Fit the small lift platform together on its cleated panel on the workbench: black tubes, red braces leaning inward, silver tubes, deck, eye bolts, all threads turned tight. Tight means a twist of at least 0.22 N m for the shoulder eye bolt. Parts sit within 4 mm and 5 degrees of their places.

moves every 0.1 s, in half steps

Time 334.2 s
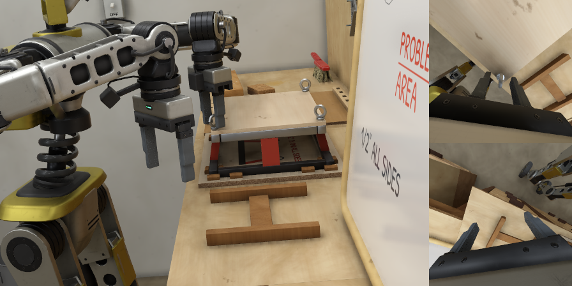C517 R473586501500600500440500580099e412544464 L490592594500600500555500417043e499549665

L502480501500450500500
L502472501500428500500
L503466499500410500500
L509462499500398500500
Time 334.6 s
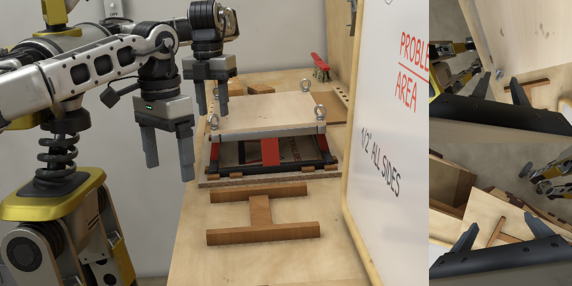C517 R473586501500600500440500580099e412544464 L491585594500600500592500460043e499545665

L525466500500392500500
L544472500500392500500e497472501
L566480499500392500500
L581488498500392500500
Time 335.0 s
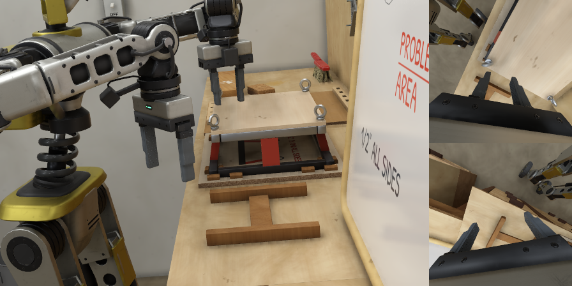C517 R473586501500600500440500580099e412543464 L502579594500600500592500539043e499540665

L592492497500392500500
L596494498500392500500
L598496497500392500500
L598496497501392498500e503484472
